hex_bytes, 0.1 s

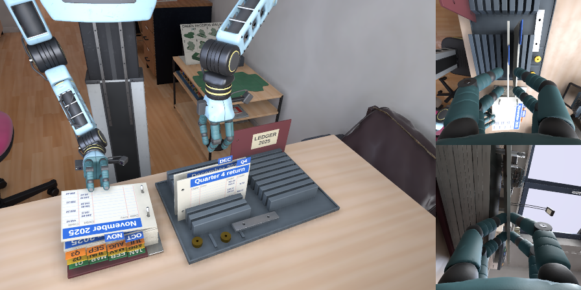R -274 597 598, 36 -1 -93, 13 -99 6, 0, tips 18 -7 130, 19 7 131, -19 7 131, -19 -8 130. L 21 467 651, 1 100 0, 42 0 -91, 16, tips 19 16 131, 19 -16 131, -19 -16 131, -19 16 131. Base. Camera 1438, 4 59 81, 100 -6 0

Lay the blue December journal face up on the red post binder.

800800800800800800FF580080080080080080080080080080080080082D7FD84B800800800DAA800800800800800800800800800800800800800800800
